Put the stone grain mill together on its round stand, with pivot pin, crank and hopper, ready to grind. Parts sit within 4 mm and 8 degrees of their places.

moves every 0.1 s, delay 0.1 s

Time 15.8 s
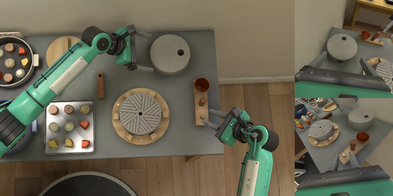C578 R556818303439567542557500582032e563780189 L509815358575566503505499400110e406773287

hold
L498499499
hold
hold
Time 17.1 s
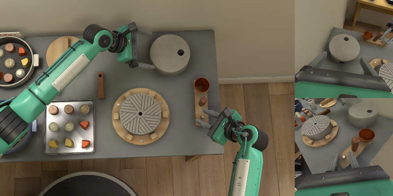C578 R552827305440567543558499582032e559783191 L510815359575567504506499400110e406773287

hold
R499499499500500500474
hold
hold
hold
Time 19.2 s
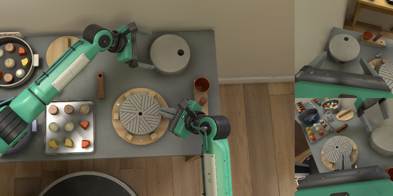C578 R519812306434567535546499589003e554786194 L510815359575566504506499400110e406773287

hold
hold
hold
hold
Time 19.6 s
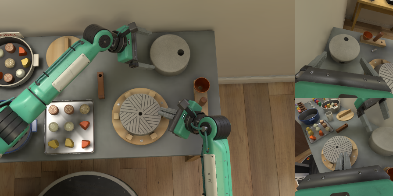C578 R518812306434567535546499589003e554786194 L510815359575566504506499400110e406773287

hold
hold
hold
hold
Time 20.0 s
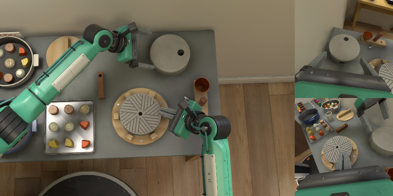C578 R518812306434567535546499589003e554786194 L510815359575566504506499400110e406773287

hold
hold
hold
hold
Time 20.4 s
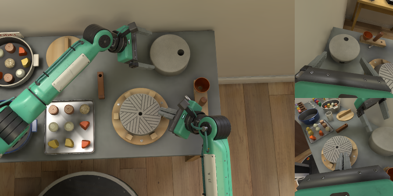C578 R518812306434567535546499589003e554786194 L510815359575566504506499400110e406773287

R502501502499501498500
R504502504498501495500
R507504506496502491500
R508505506493503488522
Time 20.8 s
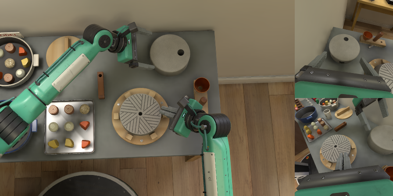C578 R520813308440573533547499588003e556786197 L510815359575566504506499400110e406773287

R509506507492504486500
R509506507491504485500
R510507507490504485500
R510506507490505484500
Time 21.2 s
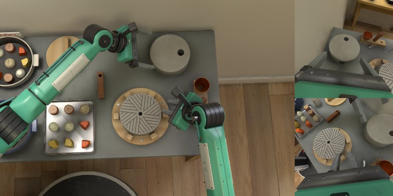C578 R525816311458587526552500585025e559783205 L510815359575566504506499400110e406773287

R510506507490505484500
R510505506490505485500e497497527
R511505506490504485500e495497528
R510505506490504485500
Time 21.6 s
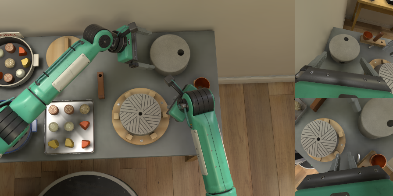C578 R530819314481597514559500581025e559781216 L510815359575566504506499400110e406773287

R511504506489504485500
R510504506489504485500e499489533
R510504506489504486500e502484534
R510504506489505486500e503482534
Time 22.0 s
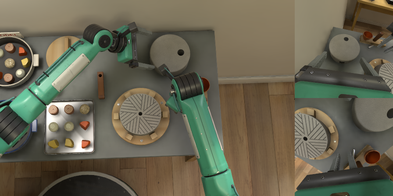C578 R535821317502600498564500577025e558777229 L510815359575566504506499400110e406773287

R510503505488505486500e500481535
R510503505488504486500e497482535
R509502505490504488500e497482532
R507501504491503490500e497484528
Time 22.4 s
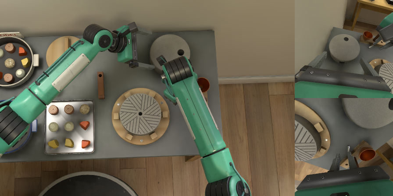C578 R539823320520596480569500572025e559769242 L510815359575566504506499400110e406773287

R506501504494502493500e496487522
R505501504496501496500e496491515
Re497494509
R500499500
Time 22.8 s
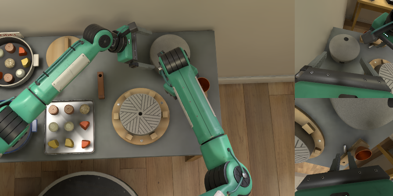C578 R542824322526593473571501571025e558765249 L510815359575567504506499400110e406773287

hold
hold
R500504499500502500500
R501509499500504500500e499498504
R501515499501505499500e500496505
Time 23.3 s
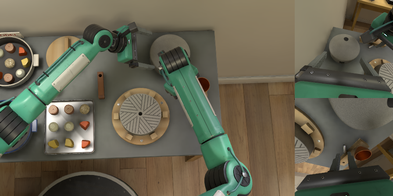C578 R542825321526593473572501569025e558765249 L510815359575566504506499400110e406773287

R502517499501505499500
R501517498500504500500
R499514499
R498510499
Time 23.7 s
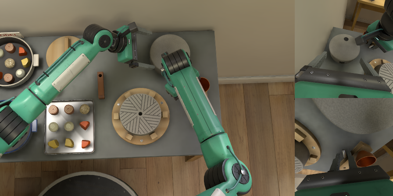C578 R543833321524593471576500564025e557765249 L510815359575566504506499400110e406773287

R498506499
hold
R499501499500500500482
hold
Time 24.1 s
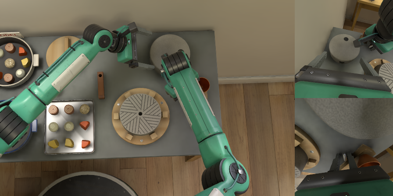C578 R543835321524593472576500565025e556765250 L510815359575566504506499400110e406773287

hold
R498501498500499500500
R498500498
R499494498
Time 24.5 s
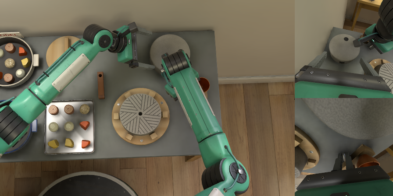C578 R543835322525593472576499565011e556765250 L510815359575566504506499400110e406773287

R499485498
R499473499501500501500e512486503
R497466499502499502500e517482502
R496470498506498506500
